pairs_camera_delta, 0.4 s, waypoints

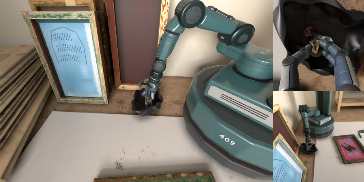R 70 40 756, -19 75 63, -26 -66 71, 9, tips 0 -17 122, 10 7 124, -10 6 123. Camera 622, -1 -75 -66

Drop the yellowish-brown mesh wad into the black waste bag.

position x=+0 y=-3 z=-3 grip=+65 thumb thumb_x=+0 thumb_y=-33 thumb_z=+1 index index_x=+0 index_y=+36 index_z=+2 middle middle_x=+0 middle_y=+42 middle_z=+1
